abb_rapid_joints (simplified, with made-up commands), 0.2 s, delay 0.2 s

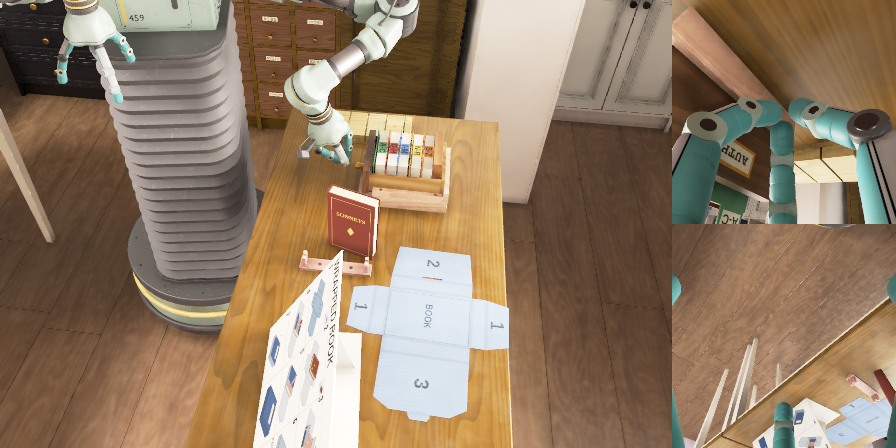R joints 104 22 -73 114 -116 131 139, 378 -58 348, 0 0 -100, 0 100 0, 142, tips 0 -82 147, 71 41 147, -71 41 147. L joints 74 71 -96 125 -151 118 -86, 329 428 71, -13 33 -94, -23 -93 -29, 7, tips 0 13 146, 9 -6 146, -9 -7 146. Torso joints 369. Base. Camera 1535 361 1098, -69 3 -72, 5 100 0
T_ROB_R: MoveAbsJ [104.3,22.3,-73.3,114.2,-116.1,131.3,138.7], v10, fine, tool0;
T_ROB_R: g_MoveTo 142.1;
T_ROB_R: Set_thumb [0.0,-81.8,146.7];
T_ROB_R: Set_index [70.7,40.8,146.7];
T_ROB_R: Set_middle [-70.7,40.8,146.7];
T_ROB_L: MoveAbsJ [74.2,71.2,-95.7,124.5,-151.0,118.4,-86.3], v10, fine, tool0;
T_ROB_L: g_MoveTo 6.9;
T_ROB_L: Set_thumb [0.0,12.8,146.5];
T_ROB_L: Set_index [8.7,-5.5,145.9];
T_ROB_L: Set_middle [-8.9,-6.8,146.1];
Set_torso [369.2];
Set_base [0.0,0.0,0.0];

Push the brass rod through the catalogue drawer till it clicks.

T_ROB_L: MoveAbsJ [87.7,72.3,-94.7,130.1,-148.2,133.4,-93.8], v300, fine, tool0;
T_ROB_L: g_MoveTo 65.5;
T_ROB_L: Set_thumb [0.0,41.3,146.6];
T_ROB_L: Set_index [34.0,-21.0,146.5];
T_ROB_L: Set_middle [-35.2,-22.1,147.2];
Set_base [0.0,-0.4,-0.1];
